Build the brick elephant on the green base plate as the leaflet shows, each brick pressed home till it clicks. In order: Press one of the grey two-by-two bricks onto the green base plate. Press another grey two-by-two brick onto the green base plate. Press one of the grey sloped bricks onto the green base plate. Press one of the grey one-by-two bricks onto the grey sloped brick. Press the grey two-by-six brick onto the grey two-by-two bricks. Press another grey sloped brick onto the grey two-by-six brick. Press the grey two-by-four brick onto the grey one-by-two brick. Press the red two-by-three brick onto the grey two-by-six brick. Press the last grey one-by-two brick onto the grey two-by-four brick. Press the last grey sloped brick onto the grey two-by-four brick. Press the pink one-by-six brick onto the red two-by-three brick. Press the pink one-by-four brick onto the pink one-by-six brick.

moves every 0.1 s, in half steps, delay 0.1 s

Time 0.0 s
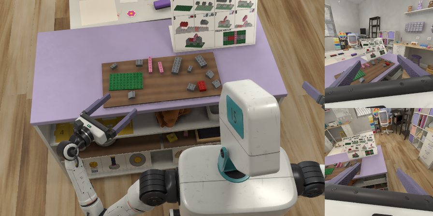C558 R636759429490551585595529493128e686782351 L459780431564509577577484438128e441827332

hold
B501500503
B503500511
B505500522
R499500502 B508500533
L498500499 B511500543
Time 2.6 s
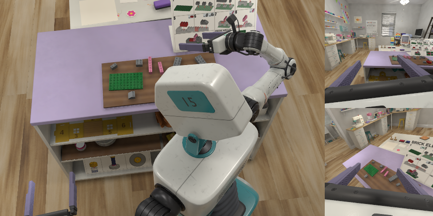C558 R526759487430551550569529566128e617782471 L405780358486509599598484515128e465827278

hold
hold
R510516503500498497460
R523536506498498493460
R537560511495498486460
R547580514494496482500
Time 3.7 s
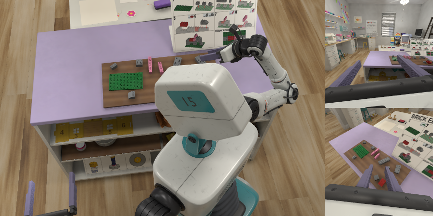C558 R544793493444572540571517569042e624804451 L405781358486509599598484515128e465827278

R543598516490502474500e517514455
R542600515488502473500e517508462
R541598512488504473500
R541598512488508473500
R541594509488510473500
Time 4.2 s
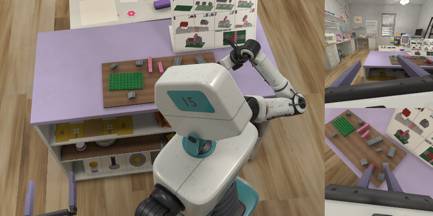C558 R554818497463587533575507566042e628806442 L405780358486509599598484515128e465827278

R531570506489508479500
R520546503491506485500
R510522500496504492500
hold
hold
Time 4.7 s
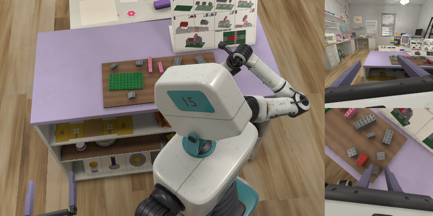C558 R561832498478593528579500561042e630804441 L405780358486509599598484515128e465827278

hold
R482500496500492500500
R463500492500482500500
R441500487500474500500
R425500482500466500500
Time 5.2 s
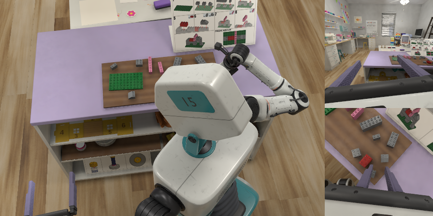C558 R555832497476594526573500568042e629803443 L405780358486509599598484515128e465827278

R421500481500462500500e488462557
R421500481500462503500e484456556
R424502481500464503500
R431506484499468502500
R455508490499478502500
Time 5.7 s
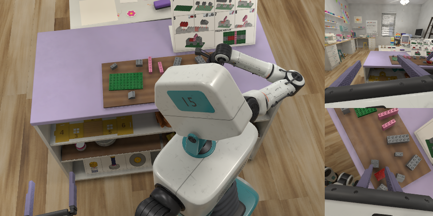C558 R534833492469594517546500589042e625792459 L405780358486509599598484515128e465827278

R478508496500490503500
hold
hold
hold
R500512500
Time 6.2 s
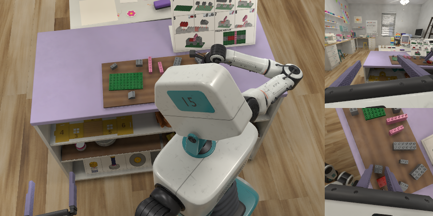C558 R529834491467593514539500592042e623788464 L405780358486509599598484515128e465827278

R500524500
R500532500
R500534500500498500500
R500520500
hold
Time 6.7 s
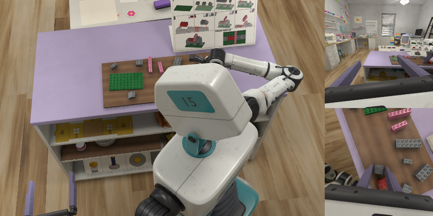C558 R529841491467593514538500592042e623789462 L405780358486509599598484515128e465827278

R500500500
R500500500500500500460
R500502500500500500460
R500502500500500500460
R500500500500500500464
hold
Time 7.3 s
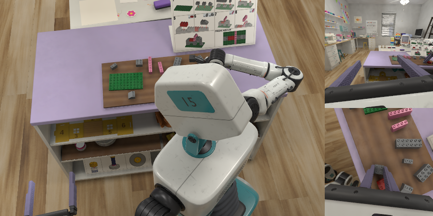C558 R529841491467593514539500592031e624789462 L405780358486509599598484515128e465827278

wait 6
Re494524495
Re490544490
Re485548490
Re480550490
Re477552487
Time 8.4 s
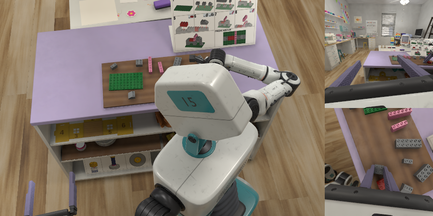C558 R529841491467593514539500592031e620800460 L405781358486509599598484515128e465827278

Re475550486
R484492500e473526509
R464474504500496500500e468488544
R444472507500492500500e466460563
R433480508500490500500e459454565
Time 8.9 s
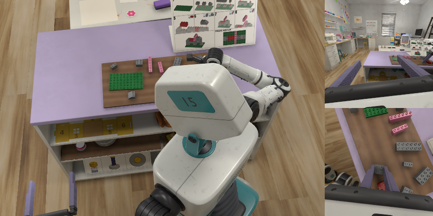C558 R525839491467593513537500593031e614805463 L405781358486509599598484515128e465827278

R429486510500490503500e453460557
R424492509500490503500
R420498508499490502500
R413500511499488502500
R405498512500486503500
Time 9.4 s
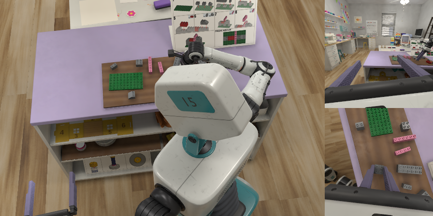C558 R505836494466594510528500596031e598799478 L405780358486509599598484515128e465827278

R397498511502486501500
R395500511502486501500
R395500511500486503500
R396498513500486503500
R396498513502486501500
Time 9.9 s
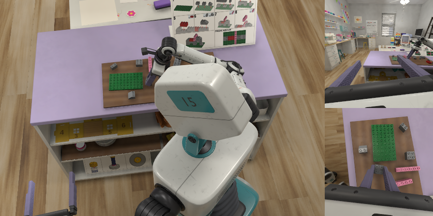C558 R475836497465594504514501599031e562804482 L405780358486509599598484515128e465827278

R396500513503488502500
R396500513502488504500
R396500513500486503500
R402500512502486501500
R421500510502490501500
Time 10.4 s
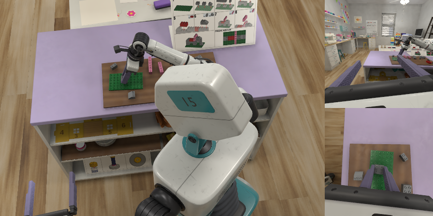C558 R449835500465594500501501600031e540798480 L405780358486509599598484515128e465827278

R448504508500494503500
R475512506
R493518502
hold
hold
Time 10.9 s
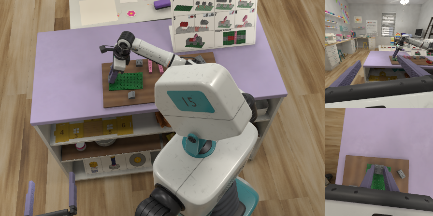C558 R436837501464593498495500600031e528793476 L405780358486509599598484515128e465827278

hold
R500504503e499508494
R500508503
R499512502
R499512502
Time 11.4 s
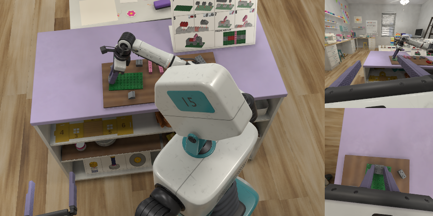C558 R436839502464593498496501600031e528794475 L405780358486509599598484515128e465827278

R500516500
R500524500
R500526500
hold
hold
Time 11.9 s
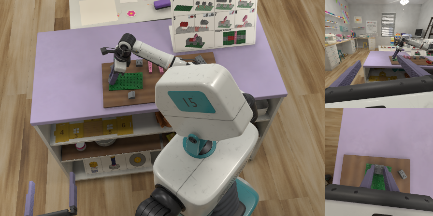C558 R436840502463593498496500600031e528795475 L405780358486509599598484515128e465827278

R500512500501500498511
R500502500
R500500500
hold
hold
hold
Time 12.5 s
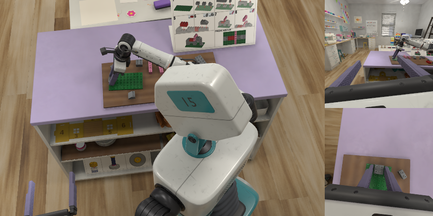C558 R436840502464593499496500600042e528795475 L405780358486509599598484515128e465827278

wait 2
R505484504
R514468511499500502500
R537468531499502504500
R559480551501502506500
R573492562499500507500
